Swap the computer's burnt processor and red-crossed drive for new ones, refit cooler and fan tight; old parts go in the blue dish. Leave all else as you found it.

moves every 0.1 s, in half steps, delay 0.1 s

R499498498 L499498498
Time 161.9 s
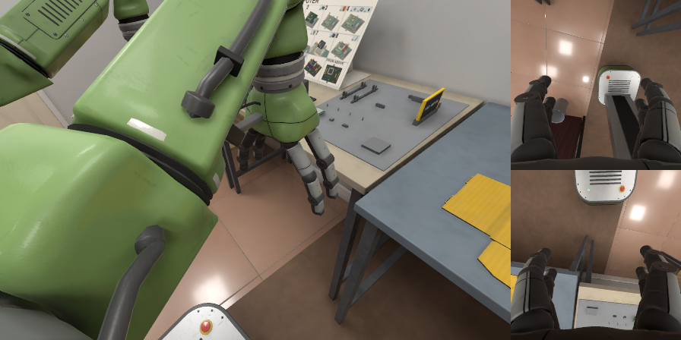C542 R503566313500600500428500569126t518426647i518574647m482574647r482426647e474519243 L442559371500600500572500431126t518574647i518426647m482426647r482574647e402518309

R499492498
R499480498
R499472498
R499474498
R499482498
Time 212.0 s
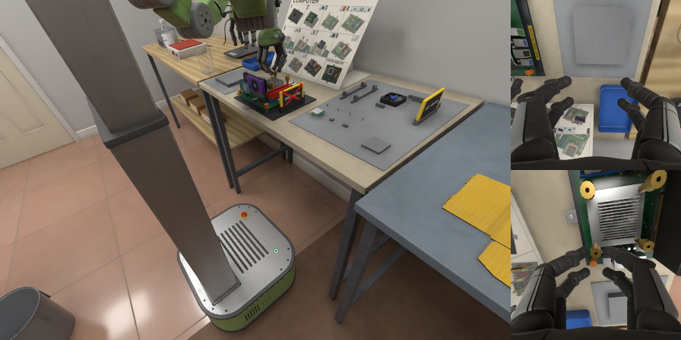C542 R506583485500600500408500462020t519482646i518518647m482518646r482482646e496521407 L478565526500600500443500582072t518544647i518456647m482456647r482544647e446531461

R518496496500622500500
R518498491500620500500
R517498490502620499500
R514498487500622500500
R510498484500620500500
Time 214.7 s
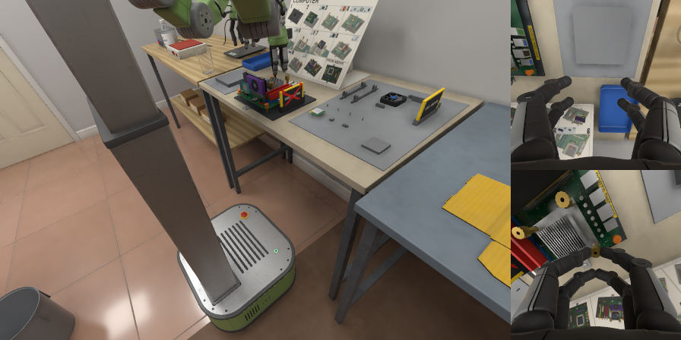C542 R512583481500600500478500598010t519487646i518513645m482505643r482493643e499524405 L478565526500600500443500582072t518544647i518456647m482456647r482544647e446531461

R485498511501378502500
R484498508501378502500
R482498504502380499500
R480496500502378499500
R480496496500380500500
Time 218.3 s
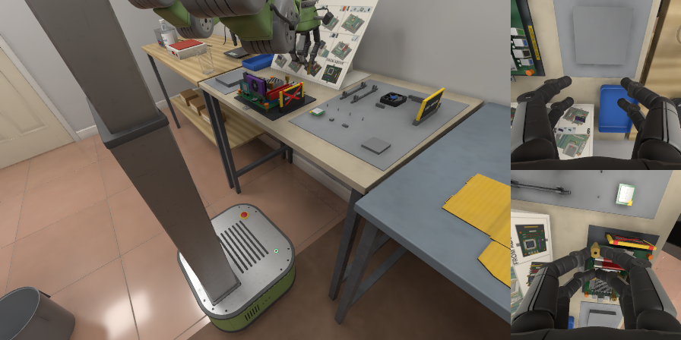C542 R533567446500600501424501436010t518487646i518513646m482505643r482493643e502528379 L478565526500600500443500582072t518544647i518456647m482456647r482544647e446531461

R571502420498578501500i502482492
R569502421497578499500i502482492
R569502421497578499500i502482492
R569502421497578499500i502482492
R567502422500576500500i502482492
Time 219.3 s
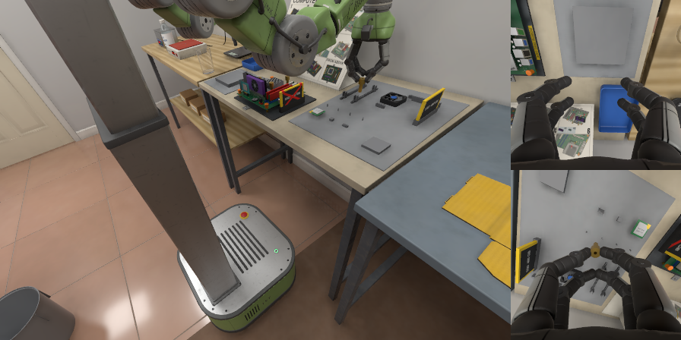C542 R567570409500600500414499551010t518487646i518513646m482505643r482493643e509533365 L478565526500600500443500582072t518544647i518456647m482456647r482544647e446531461

R509550487i502482492
R502544495i502482492
R499528498i502482492
R497512499i502482492
Ri502482492
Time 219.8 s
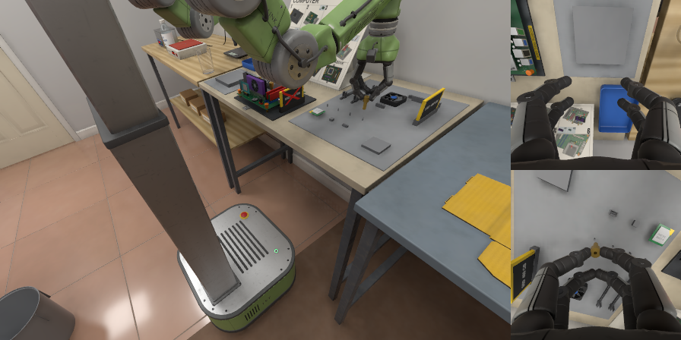C542 R570582406500600500414500551010t518487646i518513646m482505643r482493643e508538364 L478565526500600500443500582072t518544647i518456647m482456647r482544647e446531461

Ri502482492
Ri502482492
R499500498i502482492
Ri502482492
Ri502482492
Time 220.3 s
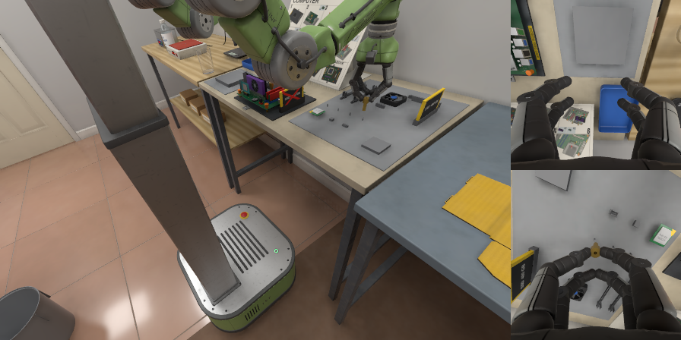C542 R570582406500600500414500551010t518487646i518513646m482505643r482493643e508538364 L478565526500600500443500582072t518544647i518456647m482456647r482544647e446531461

Ri502482492
Ri502482492
Ri502482492
Ri502482492
Ri502482492
Ri502482492
Ri502482492
Ri502482492
R499500498i502482492
Ri502482492
Ri502482492
Ri502482492
Ri502482492
Ri502482492
Ri502482492
Ri502482492
Ri502482492
Ri502482492
Ri502482492
Ri502482492
R498504496i502482492
R499514494i502482492
R501520493i501482492
R500520496i501482492
R499514498i501482492
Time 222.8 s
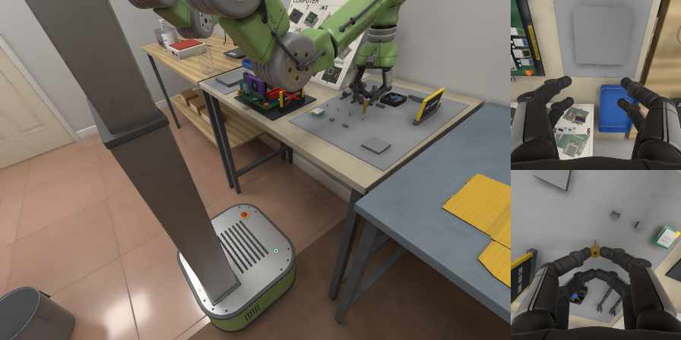C542 R570585405500600500414500551010t518487646i518513646m482505643r482493643e507539363 L478565526500600500443500582072t518544647i518456647m482456647r482544647e446531461

Ri501482492
Ri501482492
Ri501482492
Ri501482492
R501500497i501482492
R501506497i501482492
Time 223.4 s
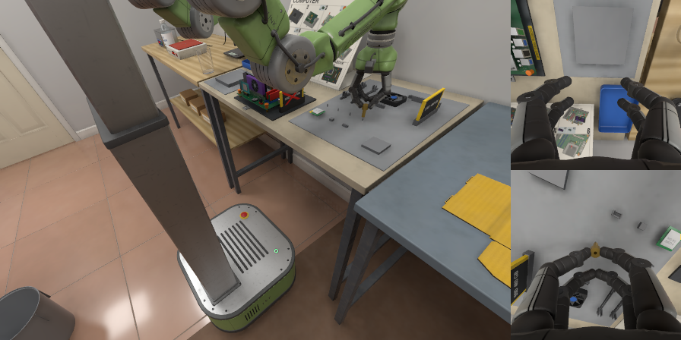C542 R570587405500600500414500551010t518487646i518513646m482505643r482493643e507539363 L478565526500600500443500582072t518544647i518456647m482456647r482544647e446531461

R499510498
R497510499
R498510496
R498510496
R499508498
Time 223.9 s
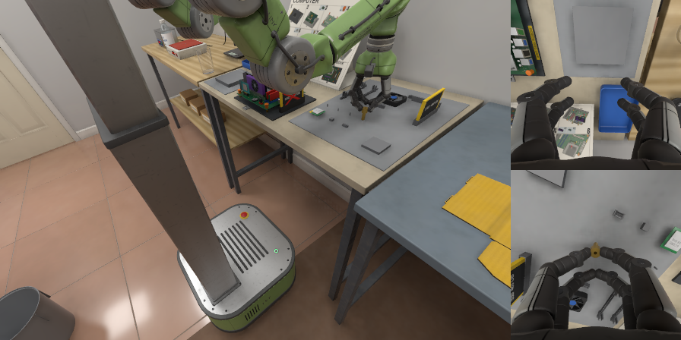C542 R570590405500600500414500551010t518487646i518513646m482505643r482493643e507540363 L478565526500600500443500582072t518544647i518456647m482456647r482544647e446531461

hold
hold
Rt500509496i501486494m500492497r500508497
R499502498502498499500t500503499i500495498m500497499r500503499
Rt500499500i500501500m500501500r500499500
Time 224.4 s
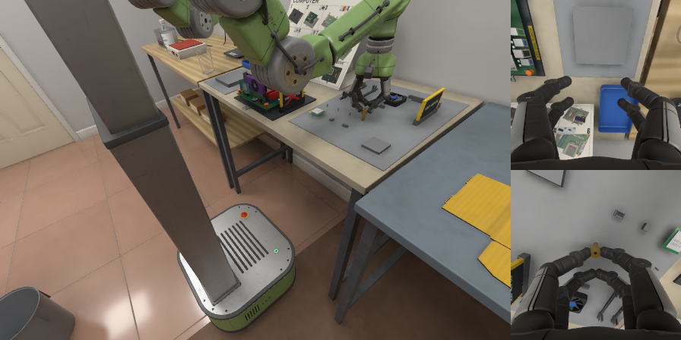C542 R570590405500600500414500551010t518487646i518513646m482505643r482493643e507540363 L478565526500600500443500582072t518544647i518456647m482456647r482544647e446531461

R498498496500500500500t500499500i500501500m500501500
R498480496500502500500t500498500i500502500m500502500r500498500
R499460498t500498500i500502500m500502500r500498500
R499442498t500498500i500502500m500502500r500498500
R497434499t500498500i500502500m500506501r500496501
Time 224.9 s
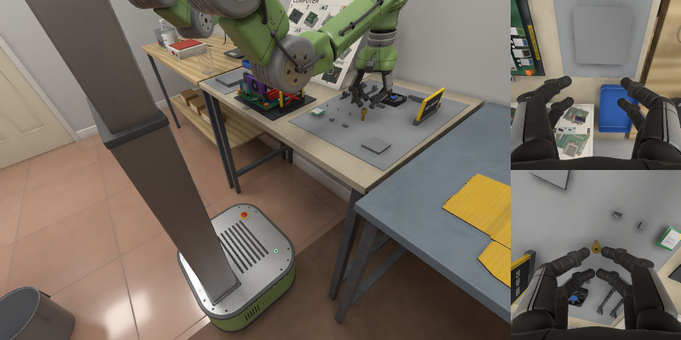C542 R570585405500600500414500551016t518484646i518516646m482508643r482491643e507539363 L478565526500600500443500582072t518544647i518456647m482456647r482544647e446531461

R491440504m500508502r500494502
R484452512i500502500m500508502r500494502
R471470523498506501500t501499500m500505502r500495502e494482507
R457482531498512501500m500503501
R443492542500524500500m500502501r500498501
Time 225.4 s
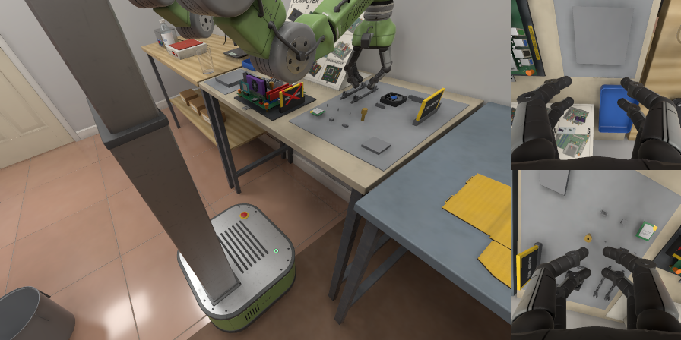C542 R566572408501600500415501553020t518482646i518518646m482517646r482483646e507535364 L478565526500600500443500582072t518544647i518456647m482456647r482544647e446530461

R428498554501534502500
R418500561501540502500
R415498564501544502500r500499500
R414498567501544502500
R414498567503544501500
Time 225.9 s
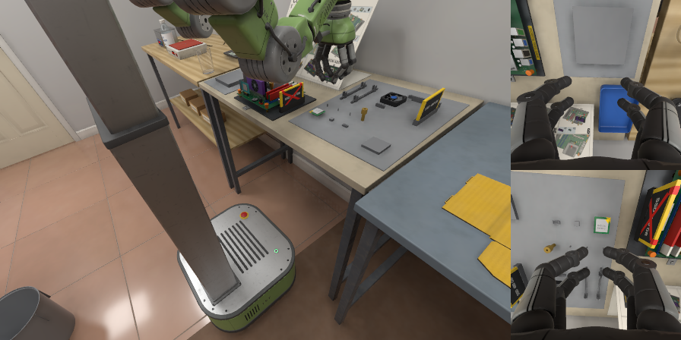C542 R546572424501600500438501578021t519482646i518519646m482518646r482482646e502536366 L478565526500600500443500582072t518544647i518456647m482456647r482544647e446530461

R413498565503544501500
R413498565501544502500
R413498565501544502500
R415496564503544501500
R422496559503542501500
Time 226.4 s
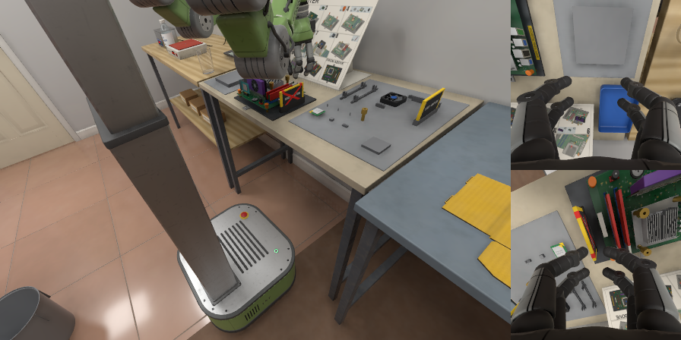C542 R523572442501600499474501596021t519482646i518519646m482518646r482482646e498537373 L478565526500600500443500582072t518544647i518456647m482456647r482544647e446530461

R430498553501536502500
R444502542501524502500
R461506530503514501500
R478514515
R489524505
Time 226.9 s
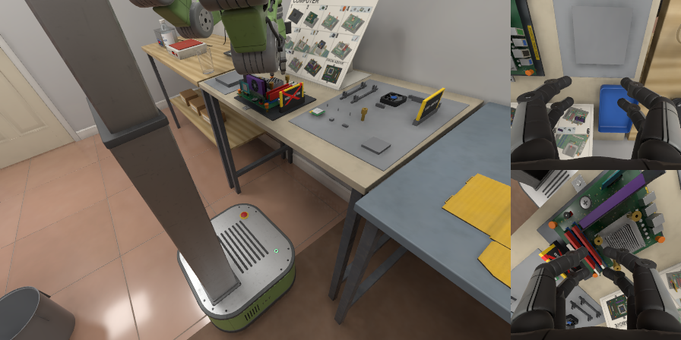C542 R508573454501600500497500600021t519482646i518519646m482518646r482482646e495537382 L478565526500600500443500582072t518544647i518456647m482456647r482544647e446530461

R496534500
R497540499
R499536498
R499526498
R501514497
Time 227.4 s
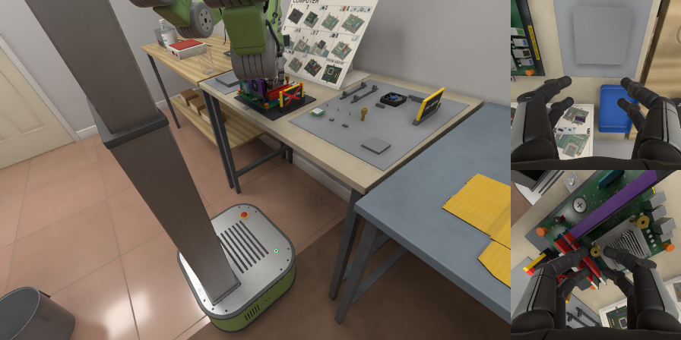C542 R507582454501600500497500600021t519482646i518519646m482518646r482482646e495540381 L478565526500600500443500582072t518544647i518456647m482456647r482544647e446530461

hold
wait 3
Rt500502500i500499500m500498500r500502500
Rt500504500i500496500m500496500r500505500
Rt500504500m500496500
Rt500504500i500496500m500496500r500505500
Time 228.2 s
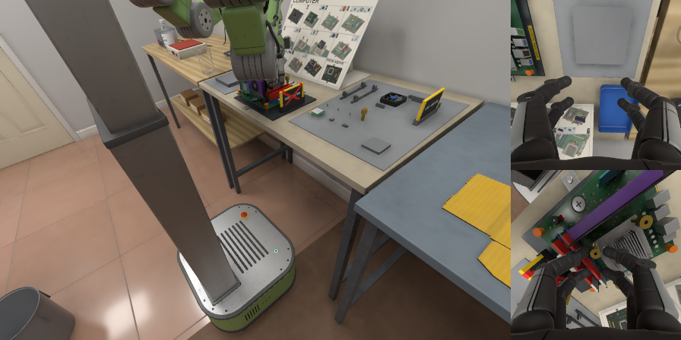C542 R507583454501600500497500600018t519484646i518517646m482516646r482483647e494540380 L478565526500600500443500582072t518544647i518456647m482456647r482544647e446530461

Rt500501500i500496500m500497500
R499500498500490500500t500502499i500498499m500497499r500503499
R498500505500450500500t500507497i500491496m500491496r500509496
R496498511500406500500t500512495i500484493m500485493r500516493
R491498513500384500500t500512495i500482493m500485493r500515493
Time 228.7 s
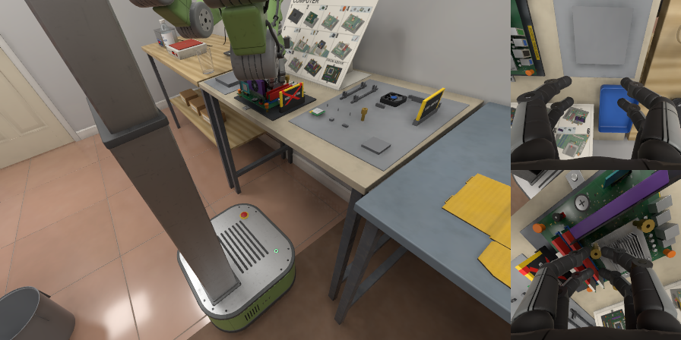C542 R507584455500600500482500598012t519486646i518514646m482510645r482490645e495540381 L478565526500600500443500582072t518544647i518456647m482456647r482544647e446530461

R490498511500388500500t500509496i500487495m500492496r500508496
R492498506500430500500t500503499i500496499m500498499r500502499
R497498499500482500500t500499500i500501500m500502501r500498501
R503498492500544500500t500499500i500502500m500502501r500497501
R509498487500594500500t500501500i500500499m500501500r500499500
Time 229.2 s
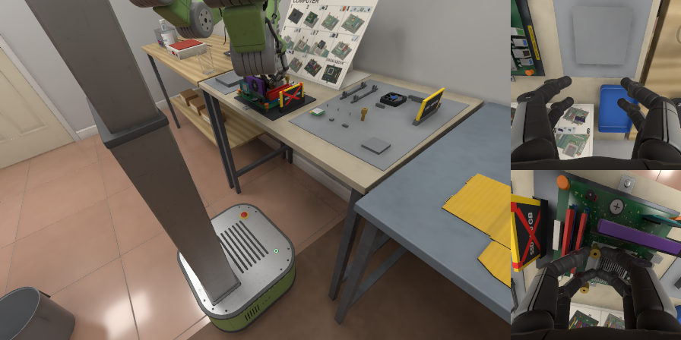C542 R505583458500600500422500563012t519486646i518514646m482507644r482494644e494538383 L478565526500600500443500582072t518544647i518456647m482456647r482544647e446530461

R509498482500618500500t500500499i500501500r500499500
R506500480500612500500t499500500i500502501m500505502r500496502
R502500486500570500500t499505499i500494499m500498500r500503500
R500500496500518500500t500510497i500486495m500489496r500511496
R498498505502456499500t500512495i500481492m500483493r500517492
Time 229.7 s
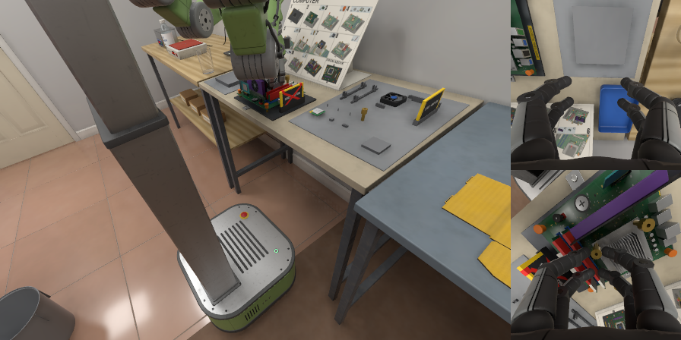C542 R507584454500600500495500600013t518486646i518515646m482510645r482491645e495540380 L478565526500600500443500582072t518544647i518456647m482456647r482544647e446530461

R497498512502406499500m500487494r500513493
R491498513500382500500i500484494m500489496r500512495
R488498512500388500500t500507497i500489496m500492497r500508497
R492498506500430500500t500503499i500496499m500497499r500503499
R497498499500482500500t500500499i500501500m500500499r500500499
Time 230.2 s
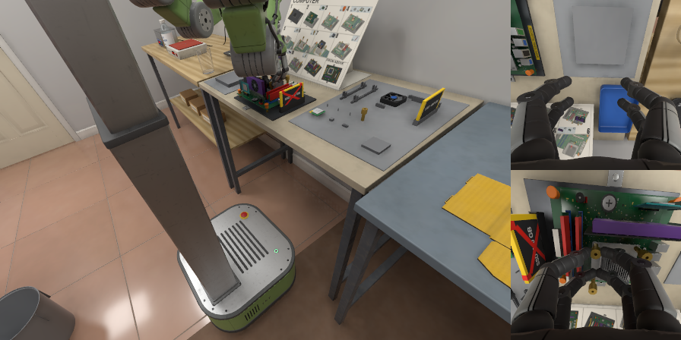C542 R506584457500600500429500570010t518487646i518513646m482506644r482494645e494538383 L478565526500600500443500582072t518544647i518456647m482456647r482544647e446530461

R505498491500544500500t500499500i500502500m500501500r500499500
R509498487500594500500t500501500i500500499m500499500r500501500
R508498483500618500500t500501500i500500499m500500499r500500499
R505498482502612499500t500499500i500499500m500503501r500498501
R502500486500572500500t500505498i500492498m500496499r500505498
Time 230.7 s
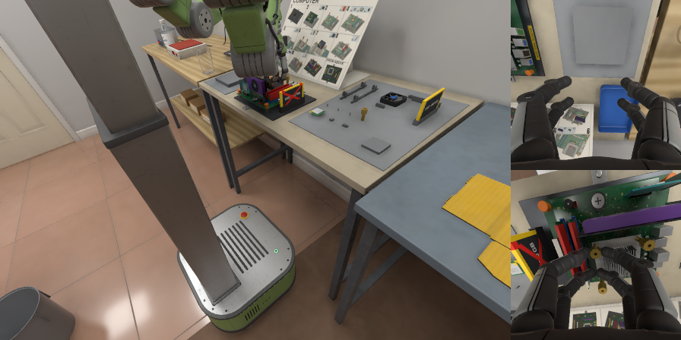C542 R507583456500600500466500594014t519485646i518515646m482507645r482493645e495539382 L478565526500600500443500582072t518544647i518456647m482456647r482544647e446530461

R502500495500518500500t500510496i500485494m500488495r500512495
R498498505500454500500t500513495i500481492m500484492r500516492
R496498511500406500500t500511495m500486493
R493498512500384500500i500483493r500514494
R490498511500388500500t500508497i500488496m500490496r500510496
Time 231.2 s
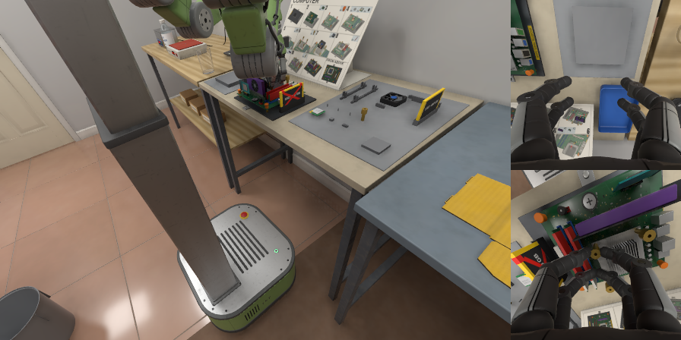C542 R507583456500600500463500593010t519487646i518513645m482506644r482495644e495539382 L478565526500600500443500582072t518544647i518456647m482456647r482544647e446530461

R492498506500428500500t500503499i500496499m500497499r500503499
R497498499501482502500t500499500i500501500m500501500r500499500
R506498493503546501500t500499500r500499500
R509500487502594499500t500501499i500499499m500499499r500501499
R507500481500616500500t500500499i500500499m500499499r500500499
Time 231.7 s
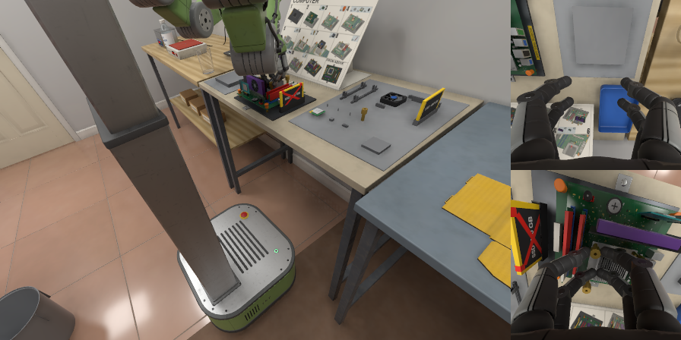C542 R506583457500600500430500572013t519485646i518514646m482508645r482493645e495538383 L478565526500600500443500582072t518544647i518456647m482456647r482544647e446530461

R504498480500612500500t499500500i500500501m500503501r500498501
R503498488500570500500t500505499i500493498m500496499r500505499
R501500493500526500500t500510497i500485494m500489495r500511495
R500500496500504500500t500510496i500484493m500487494r500514493
Rt500505498i500491497m500494498r500506497
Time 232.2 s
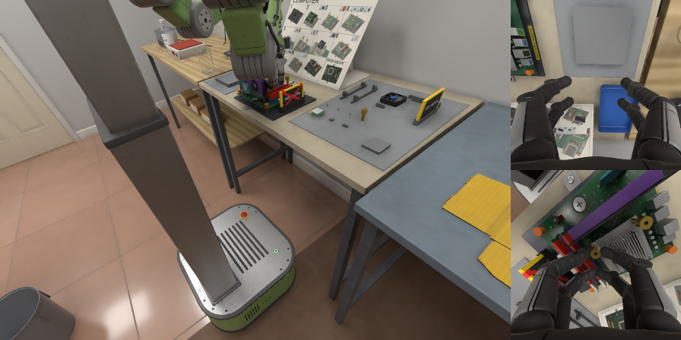C542 R507583454500600500497500600011t518487646i518513646m482507644r482495645e495540380 L478565526500600500443500582072t518544647i518456647m482456647r482544647e446530461

Rt500503499i500494498m500497499r500503499
hold
Rt500503499
hold
Ri500494498m500497499
Rr500503499
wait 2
R500500504500450500500
R497500512500402500500
R493500514500382500500
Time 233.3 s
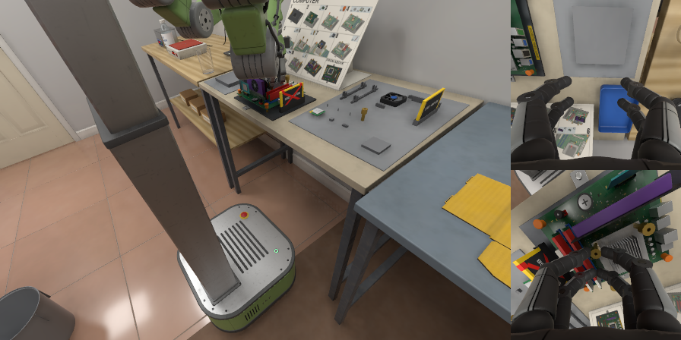C542 R507583455500600500473500596011t518487646i518514646m482507645r482494645e495539381 L478565526500600500443500582072t518544647i518456647m482456647r482544647e446530461

R490498511500388500500t500502499i500495498
R492498506500428500500t500501500i500498500m500499500r500501500
R497500499502482499500t500499500i500501500m500501500r500499500
R505500491502544499500t500499500i500502500m500501500r500499500
R508500485500594500500t500501500i500500499
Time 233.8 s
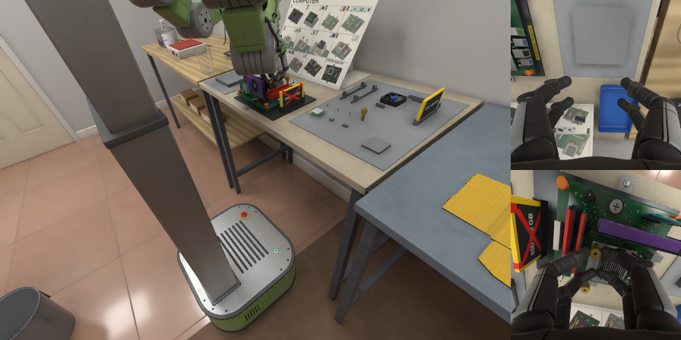C542 R506583457500600500425500566013t519486646i518515646m482508645r482493645e494538383 L478565526500600500443500582072t518544647i518456647m482456647r482544647e446530461

R508498483500618500500t500500499i500501500
R505498482500612500500t500501501i500501501m500504502r500495502
R503498488500570500500t500502499i500497499m500498499r500502499
R502498495500518500500t500508497i500489496m500491496r500508496
R498498505500454500500t500512495i500481492m500482492r500519491
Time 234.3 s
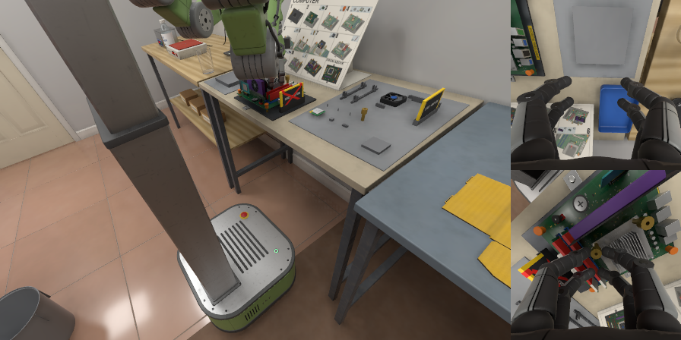C542 R507583454500600500496500600013t518487646i518515646m482508645r482492645e495539380 L478565526500600500443500582072t518544647i518456647m482456647r482544647e446530461

R495498513500406500500t500512495
R492498515500384500500
R490498511500388500500t500508497i500488495m500489495r500511495
R492498506503428501500t500503499i500496499m500496499r500504499
R497498499503482501500t500499500i500501500m500501500r500499500
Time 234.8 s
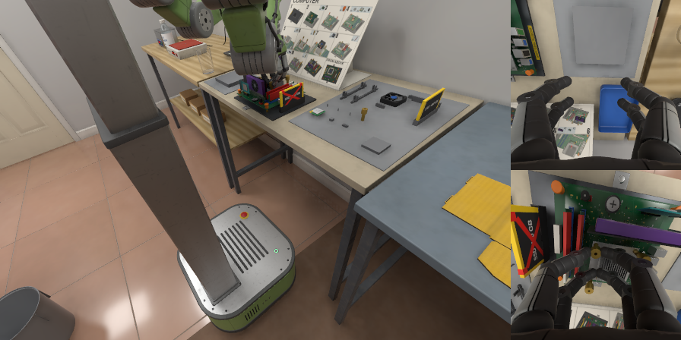C542 R506584457500600500424501565010t519487646i518513645m482506645r482495645e494538383 L478565526500600500443500582072t518544647i518456647m482456647r482544647e446530461

R505498491500546500500i500502500
R508498485500594500500t500501499i500500499m500499499r500501499
R508498483500616500500t500501499m500500499r500500499
R505500482500612500500t500501500i500499500m500501501r500500501
R503498488500570500500t500505499i500492498m500493498r500507498
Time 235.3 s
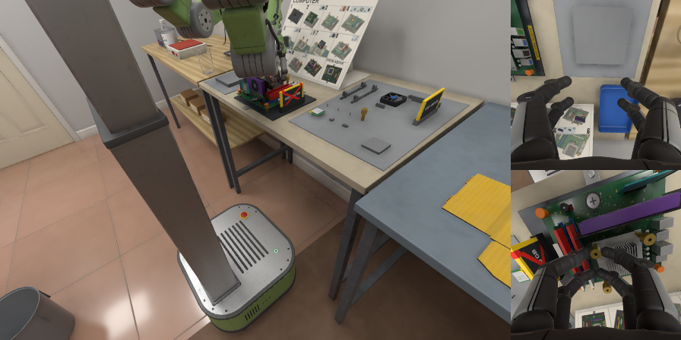C542 R507583455500600500476500597014t519486645i518515645m482508645r482493645e495539381 L478565526500600500443500582072t518544647i518456647m482456647r482544647e446530461

R501498493500518500500t500511496i500485494m500486494r500514493
R497500504500456500500t500512495i500482493m500484492r500516492
R494500511500406500500i500483493m500486493r500514493
R492498515500382500500t500509497i500486495m500488495r500512495
R490498511500386500500t500506498i500490497m500491497r500509497
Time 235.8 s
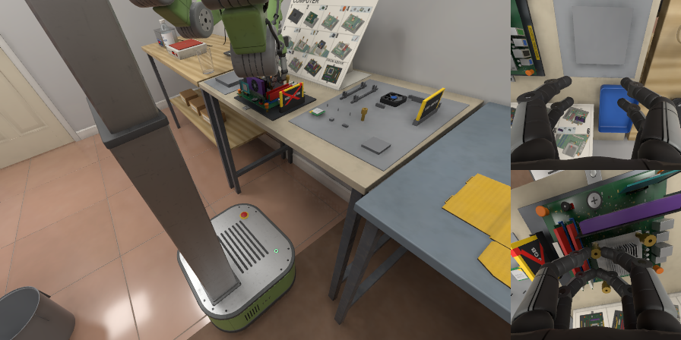C542 R507583456500600500453500588010t519488646i518513645m482506645r482495645e495539381 L478565526500600500443500582072t518544647i518456647m482456647r482544647e446530461

R492498506500430500500t500502499i500497499m500497499r500503499
R497500499500482500500t500500499i500501500m500500499r500500499
R505500491502546499500t500499499m500501499r500499499
R508498485502594499500t500501499i500500499m500499499r500501499
R507498481500616500500t500501500m500499500r500500499
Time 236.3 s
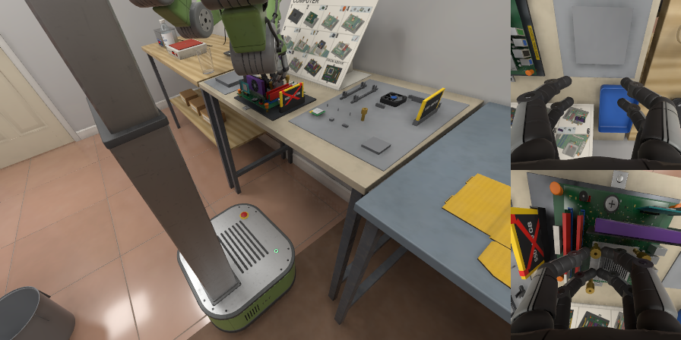C542 R506583457500600500438500578013t519486645i518515646m482508645r482493645e494538383 L478565526500600500443500582072t518544647i518456647m482456647r482544647e446530461

R505498482500612500500t500499501i500499500m500501501r500499501
R503500488500572500500t500504499i500491498m500494498r500507498
R502500495500518500500t500510496i500484494m500486494r500514494
R500498504500454500500t500511495i500482492m500484492r500516492
R496498511500406500500t500511496i500482493
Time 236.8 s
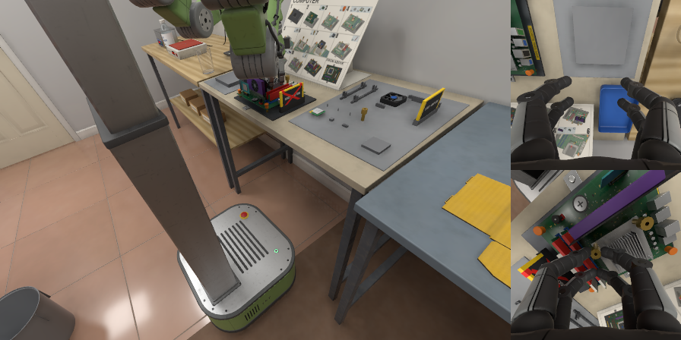C542 R507583454500600500491500600010t519487645i518513645m482506645r482495645e495539380 L478565526500600500443500582072t518544647i518456647m482456647r482544647e446530461

R493498512500384500500t500509496i500484493m500486493r500514493
R490498511500388500500t500507498i500488496m500490496r500510496
R492498506500428500500t500502499i500496499m500497499r500504499
R497498499503482501500t500499500i500501500m500501500r500499500
R505498491503546501500i500502500
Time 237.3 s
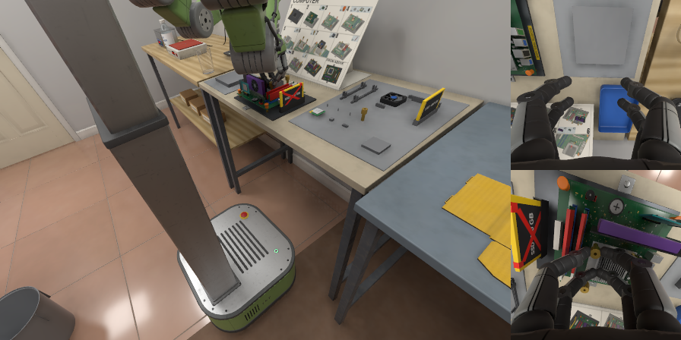C542 R505583458500600500421501562011t519486646i518513646m482507645r482494645e494537383 L478565526500600500443500582072t518544647i518456647m482456647r482544647e446530461

R509500487500594500500t500502499i500499499m500499499r500501499
R509500482500616500500t500501499i500500499m500499499r500500499
R505498482500612500500t499500500i500499500m500500501r500500501
R502498486500572500500t500505498i500491497m500493497r500507497
Rt500511496i500484494m500486493r500515493
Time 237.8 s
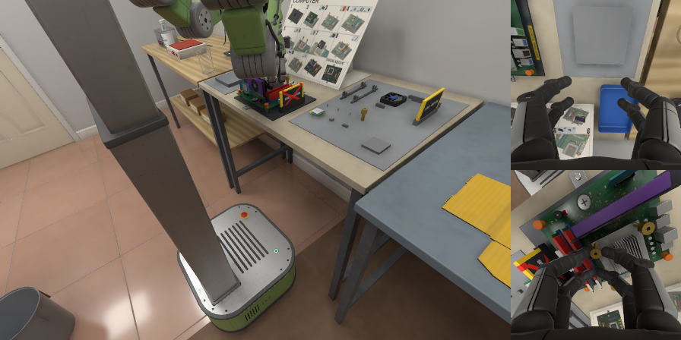C542 R507583454500600500492500600013t518486646i518515646m482508646r482493645e495539380 L478565526500600500443500582072t518544647i518456647m482456647r482544647e446530461

Rt500512495i500482492m500484491r500516491
Rm500484492
Rt500510496i500483493m500485493r500515493
hold
R499498498500492500500r500514493
R498498505500452500500t500509496i500484493m500486493
R495498513500408500500t500508497i500486494m500487494r500512494
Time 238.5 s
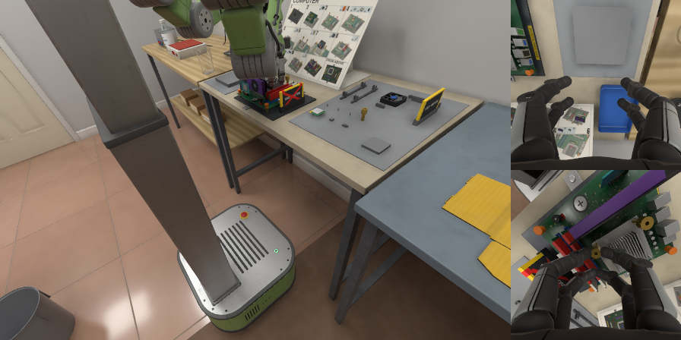C542 R507583454500600500490500600010t518488645i518513645m482506645r482495645e495539380 L478565526500600500443500582072t518544647i518456647m482456647r482544647e446530461

R492498515500384500500i500487495m500488495e499496516
R489498514500388500500t500506497i500490496m500491496r500508496e497498512
R493498508500428500500t500502499i500497499m500497499r500503499e499500507
R498498501500482500500t500500499i500501500m500500499r500499500
R505500491502546499500t500500499i500502500m500501500r500499500
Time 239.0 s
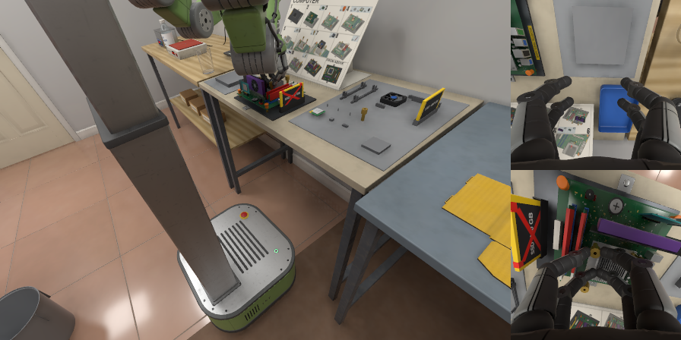C542 R506583458500600500421500562011t519486646i518513645m482507645r482494645e494538383 L478565526500600500443500582072t518544647i518456647m482456647r482544647e446531461

R508500485502594499500t500501500i500501500r500500499
R507498481500616500500t500501500i500501500
R505498482500612500500t500497501i500502501m500505501r500494501
R503498488500572500500t500502499i500495499m500496499r500504499
R500500496500518500500t500508497i500487496m500489495r500510496
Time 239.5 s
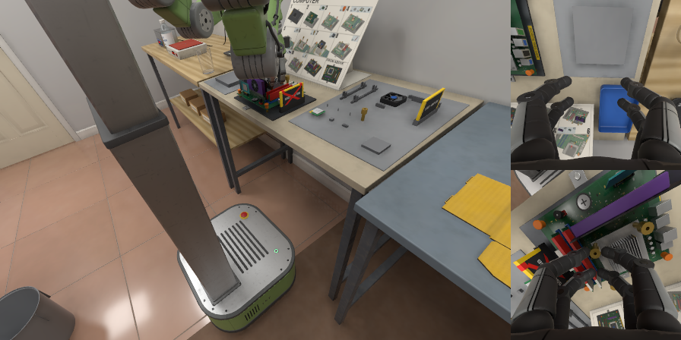C542 R507583455500600500492500600016t519484646i518516646m482510646r482491645e495539381 L478565526500600500443500582072t518544647i518456647m482456647r482544647e446531461

R498500505500454500500t500513495i500482492m500483492r500516492
R496498511500406500500i500484493m500485493r500515493
R493498512501384502500m500485493r500516493
R490498511501388502500t500508497i500488495m500488495r500512495
R492498506500428500500t500503499i500496498m500496498r500504498
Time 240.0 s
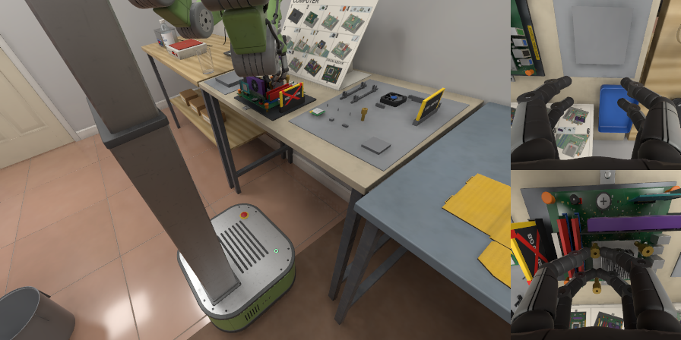C542 R506583457500600500436500577010t519487645i518512645m482506645r482495644e495539383 L478565526500600500443500582072t518544647i518456647m482456647r482544647e446531461

R497498499502480499500t500499500i500501500m500500499r500499500
R505498491502544499500t500499500i500501500m500501500r500498500
R509500487500594500500t500501500i500499500m500499500r500500499
R508500483500618500500t500500499i500499500m500500499
R505498482500612500500t499500500m500501501r500499501
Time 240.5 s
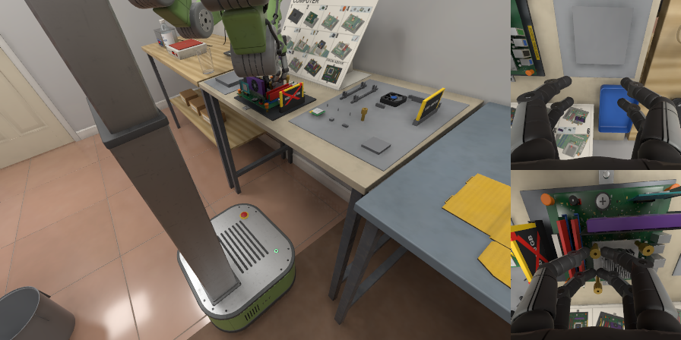C542 R507583456500600500456500590014t519485646i518514646m482508645r482493645e495539382 L478565526500600500443500582072t518544647i518456647m482456647r482544647e446531461

R502498486500570500500t500506498i500492497m500494497r500506498
R502498495500518500500t500511496i500485494m500486494r500514494
R498500505500456500500t500512495i500483492m500484492r500516492
R496498511500406500500i500483493
R493498512500384500500m500485493
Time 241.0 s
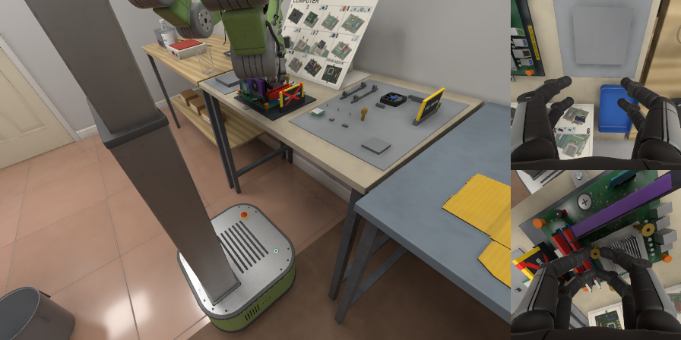C542 R507583455500600500474500596010t519487645i518512645m482506644r482495644e495539381 L478565526500600500443500582072t518544647i518456647m482456647r482544647e446531461

R490498511500388500500t500508497i500487495m500489495r500511495
R493498508500428500500t500503499i500495498m500496498r500504498
R498498501502482499500t500499500i500501500m500501500r500499500
R505498491502546499500t500499500m500501500r500499500
R508500485501594502500t500501500m500499500r500501500
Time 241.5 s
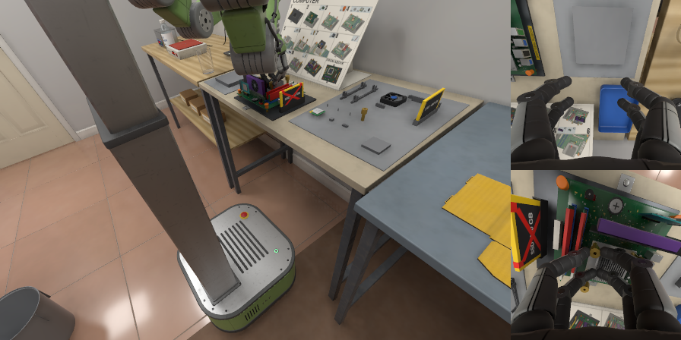C542 R506583458501600500425500566013t519485646i518514646m482507645r482494645e494538383 L478565526500600500443500582072t518544647i518456647m482456647r482544647e446531461

R508500483501616502500t500500499m500500499r500500499
R505498482500612500500t500500501i500499500m500501501r500499501
R503498488500572500500t500505499i500491498m500494498r500506498
R502500495500518500500t500511496i500484494m500486494r500514494
R498498505500454500500t500512495i500483492m500484492r500516492
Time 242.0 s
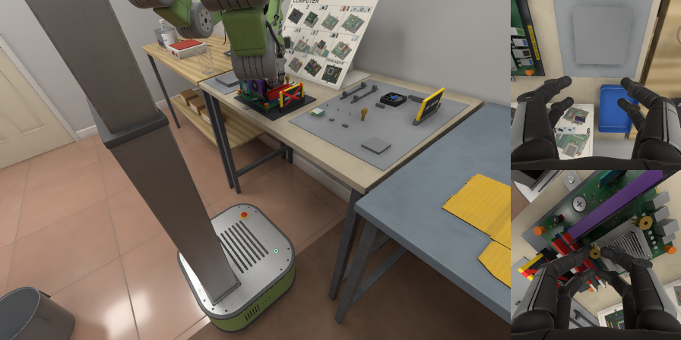C542 R507583454500600500496500600011t519486646i518513646m482507645r482494645e495540380 L478565526500600500443500582072t518544647i518456647m482456647r482544647e446531461

R496498511500406500500t500512495i500483493m500485493
R493498512500384500500t500511496i500484494m500486494r500514494
R490498511500388500500t500508497i500488496m500490496r500510496
R492498506502428499500t500502499i500496498m500497498r500504498
R497498499502482499500t500499500i500500499m500500499r500500499
